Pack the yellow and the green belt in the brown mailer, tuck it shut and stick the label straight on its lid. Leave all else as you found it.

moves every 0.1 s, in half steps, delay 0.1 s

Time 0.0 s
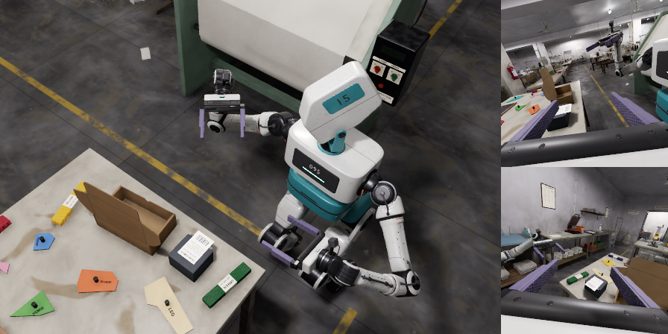C551 R488791513504519402400503497128e481852594 L535822441424517562564508576128e647853411

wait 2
L496502497496498501500
L491504492491496504500
L486504487487494506500
L481504482480492508500
L476504475473490511500
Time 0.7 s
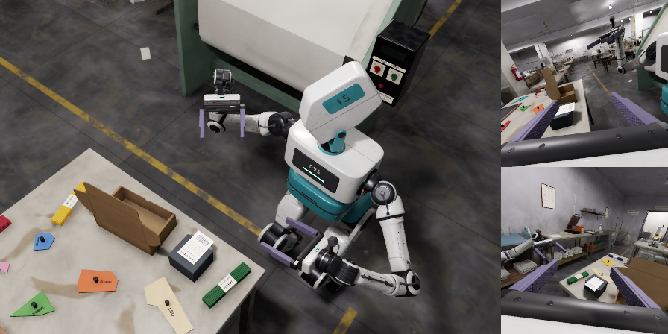C551 R488791513504519402400503497128e481852594 L533822440422519559562514577128e646853411

L473504470469488514500
L470502464462486515500e501488494
L467500457456484518500e501484494
L467492451449484521500e499486494
L467486449445484522500e495486493
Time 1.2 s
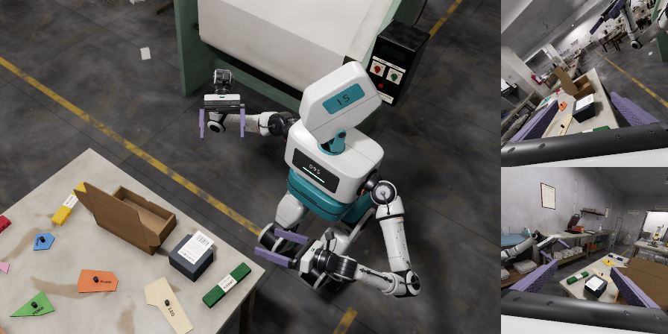C551 R488791513504519402400503497128e481852594 L526823431413524542548547574128e645850410

L468478445439482523500e495486493
L468468441432482526500e497484493
L472456442426482527500e497482493
L476444445419480527500e495480493
L481434448416480527500e497480493
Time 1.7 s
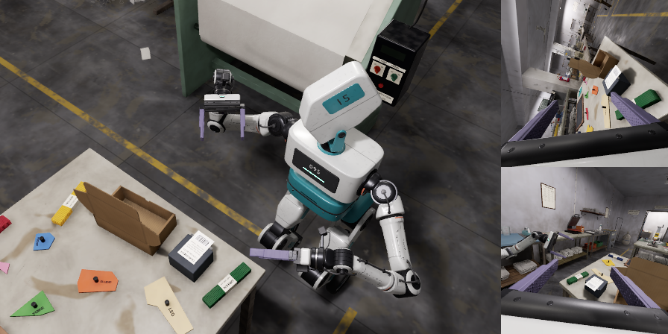C551 R488791513504519402400503497128e481852594 L517815415403519513523591535128e644846408

L489428453414480526500e501480494
L496426456416480527500e507482495
L503430462419480529500e515488499
L510440471427484533500e528490501
L518444489429492533500e530492504
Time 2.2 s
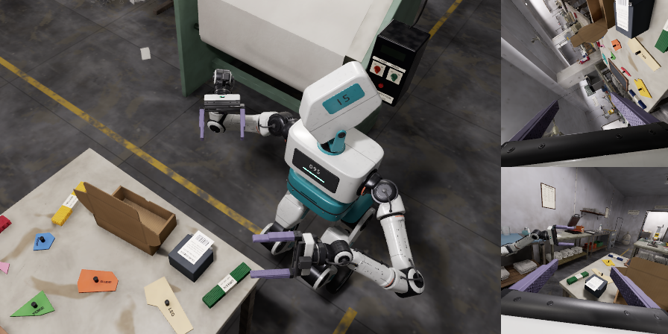C551 R488791513504519402400503497128e481852594 L515795402401488488495587452128e647840407

L524434513425498533500e524492503
L529418542414500537500e510488500
L536406570399500540500e503482496
L541412595388500542500e497476493
L546432613384498541500e489476494
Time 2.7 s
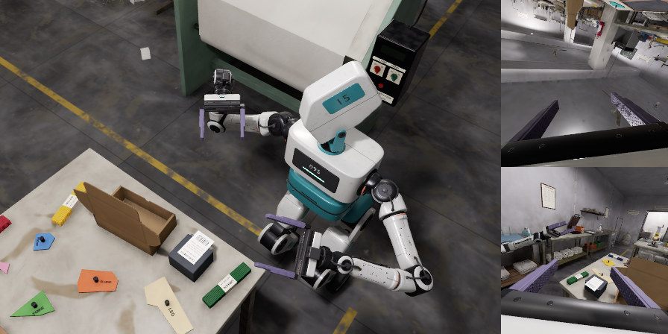C551 R488791513504519402400503497128e481852594 L521776410411456508478528407128e650837407

L547462619384500541500e491476494
L543498616385502539500e489476494
L539532603387504538500e491474494
L538558589390506534500
L537580572391508528500
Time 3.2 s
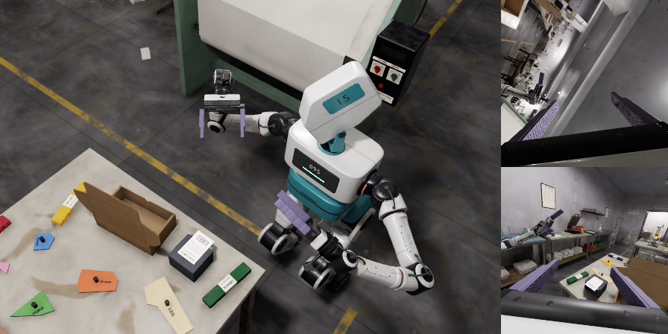C551 R488791513504519402400503497128e481852594 L534772443430467563490416446128e647829405

L539596552392510522500
L541608528393512516500e508460500
L544612502394512510500e518452503
L548606474397512505500e521450506
L550594450404510500500e525454509
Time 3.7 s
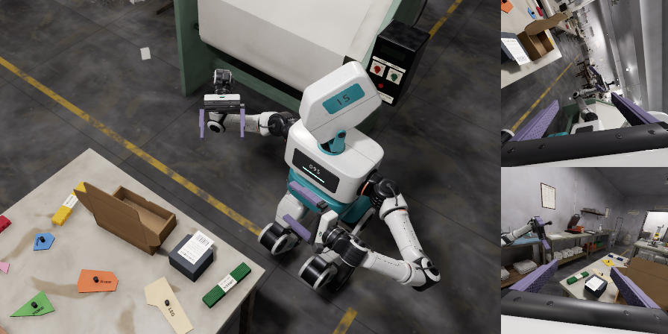C551 R488791513504519402400503497128e481852594 L544796452438524575506406535128e650820405

L552578432413508496500e527464509
L553562425422506491500e525470509
L552548420433504489500e522472510
L551532422441502489500e520478510
L550520428449500488500e519482510
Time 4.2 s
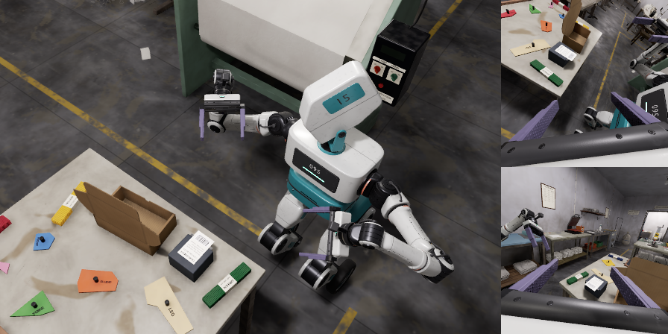C551 R488791513504519402400503497128e481852594 L558816434444574539508459591128e657810408

L547512436458498488500e517482509
L541508445466498487500e513482509
L533504457474498489500
L524500470481498492500
L516500481489500496500
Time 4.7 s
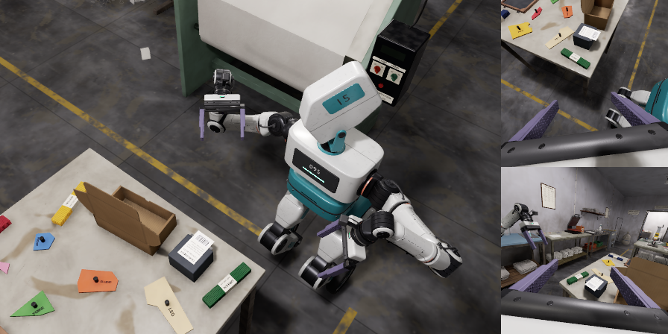C551 R488791513504519402400503497128e481852594 L570820417453588507505495600128e662806410

L508500489
hold
hold
hold
hold
R500508478506494501460
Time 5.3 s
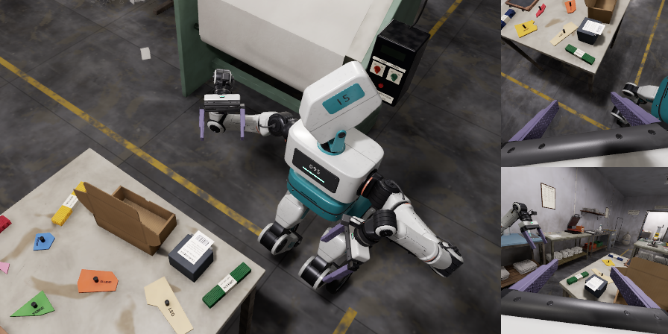C551 R488791513504519402400503497128e481852594 L573820414454589503505500600128e662806410

R500518455514488503460
R497530440522486504460
R492544437528484503500
R483558450534488502460
R475566469536494503479
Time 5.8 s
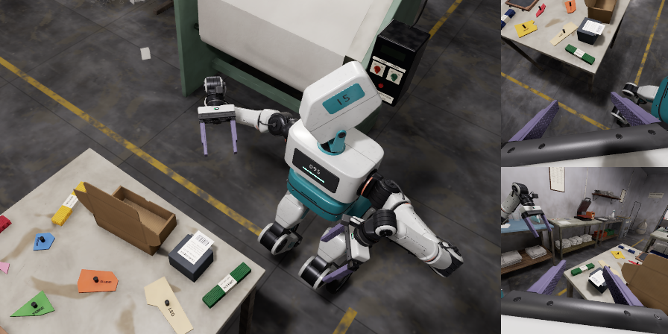C551 R487800499515538409401503485088e479841599 L573820414454589503505500600128e662806410

R478566490534498502500e502434521
R485562503534498502500e485472481
R495550503535498507500
R507536497537500511500
R511520496534504513500
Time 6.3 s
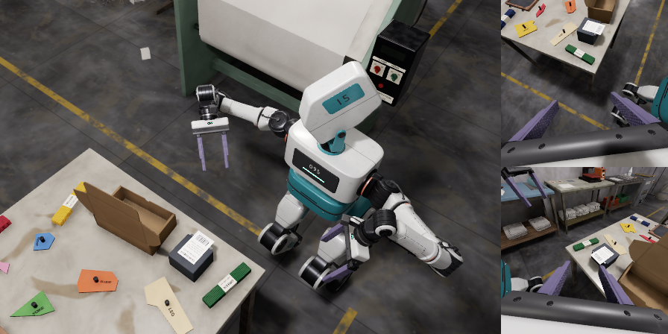C551 R483816497515566427401504483070e476828598 L573820414454589503505500600128e662806410

R511508496534506515500e467468416 L500500500
R507506497532506512500e479454431 Le500500500
R500508500531506508500e488454445
R492508500524502503500e493470462
R490508500516498499500e497480481
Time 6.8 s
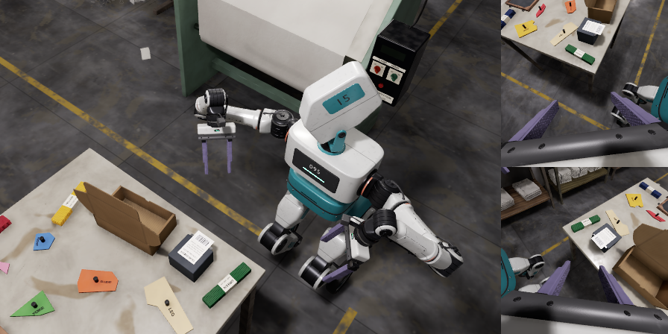C551 R485819497505587450401499489070e469819578 L573820414454589503505500600128e662806410

R494506501e499494494
Re500500500
R500500500500500500500
hold
R500500500
B500500496
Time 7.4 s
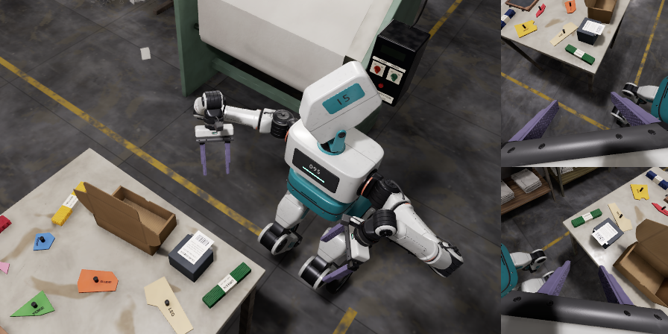C551 R483820497506589455401500487070e468816575 L573820414454589503505500600128e662806410

B500500488
B500500480
R500500502 B500500472
R500500502 B500500464
L498500502 B500500456
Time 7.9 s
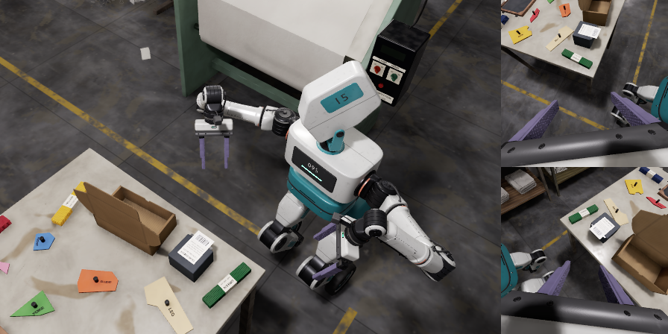C551 R481820505503589455400500495070e471816582 L564820416455589506512500599128e655806407

B500500449
B500500443
R500500502 B500500437
B500500432
B500500428
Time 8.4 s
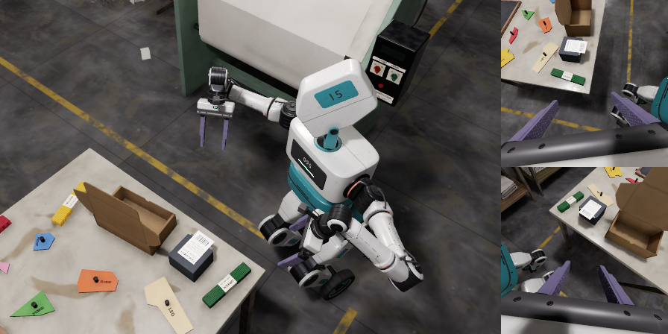C551 R478820531493589455401500516070e484816607 L540820426457589516533500594128e629806398

B500500425
L498500500 B500500422
B500500420
B500500419
B500500419
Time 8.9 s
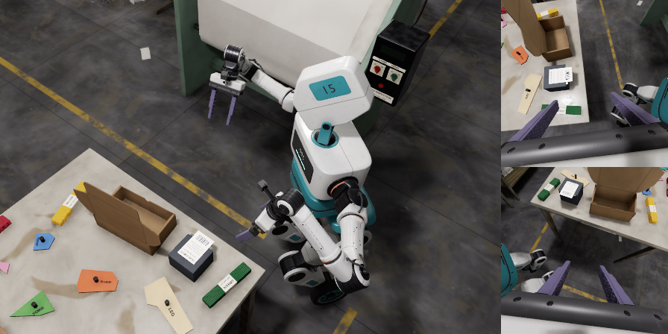C551 R485820569479589460412500547070e518816642 L509820450465589529562499578128e580806395

B500500420
B500500422
B500500424
B500500427
B500500431
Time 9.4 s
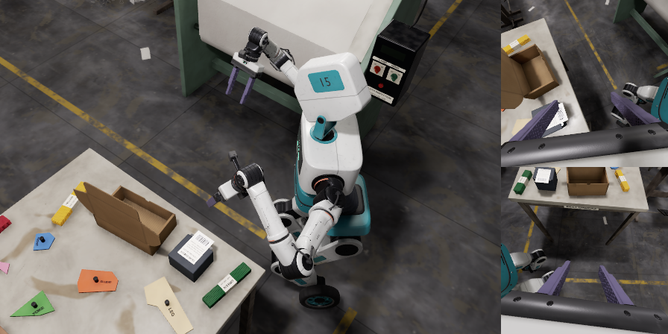C551 R499820598469589467428500569070e547816658 L491820477474589537581499559128e548806403

B500500436
B500500442
L501500499 B500500448
B500500455
R498500499 B500500462
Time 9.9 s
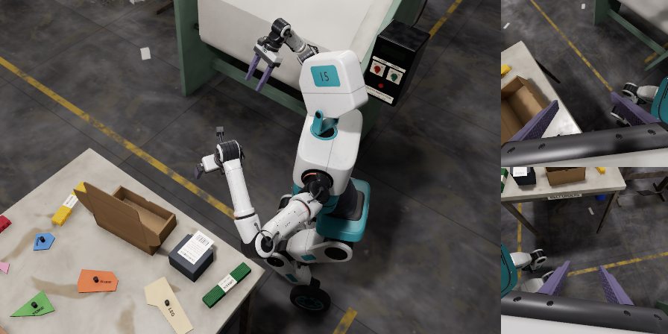C551 R518820620462589475446500584070e583816667 L481820504483589542593500538128e516806421

B500500469
L499498497 B500500477
B500500486
R498500499 L499500497
B504500498
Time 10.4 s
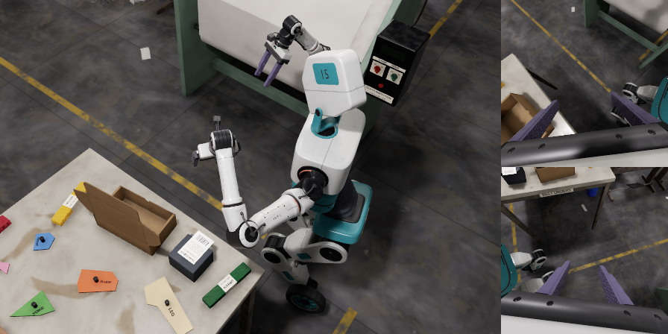C551 R525820625460589478453500588070e593816667 L480819513486589543595500531128e508806427

B511500497
B520500495
B529500493
B538500491
B545499489
